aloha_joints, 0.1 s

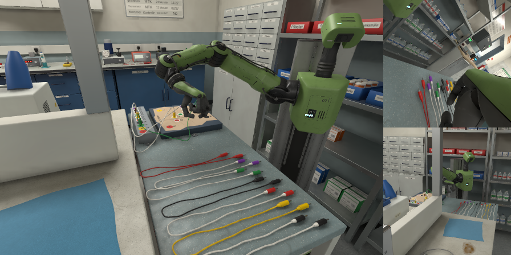R joints -21 123 68 84 60, 474 -427 130, 32 20 -93, 1 98 21, 6, tips 18 32 106, 18 62 108, 6 44 74, -10 41 66. Torso joints 467. Base. Camera 1058 -207 411, -83 -34 -45, -38 93 1
[-0.374, 2.140, 1.188, 1.468, 1.050, 0.06, 0.018, 0.032, 0.106, 0.018, 0.062, 0.108, 0.006, 0.044, 0.074, -0.010, 0.041, 0.066, 0.467, 0.000, 0.000, 0.000]

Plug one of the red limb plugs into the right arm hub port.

[-0.391, 2.169, 1.242, 1.397, 1.172, 0.06, 0.018, 0.032, 0.106, 0.018, 0.062, 0.108, 0.006, 0.043, 0.074, -0.010, 0.041, 0.065, 0.467, 0.000, 0.000, 0.000]
